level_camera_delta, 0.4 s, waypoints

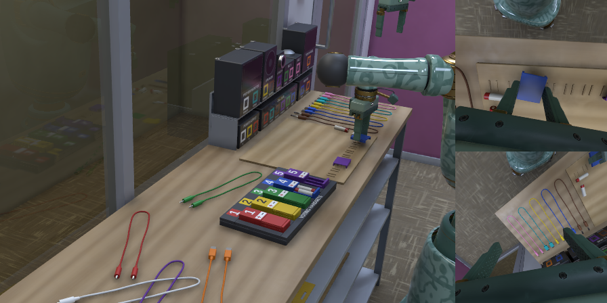R 574 445 2094, 0 100 0, -76 0 -65, 110. L 449 712 1796, 0 100 0, -59 0 -81, 41. Base. Camera 1555, 2 40 92, 100 -4 0

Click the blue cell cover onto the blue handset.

R500500500 L411478372504494506493
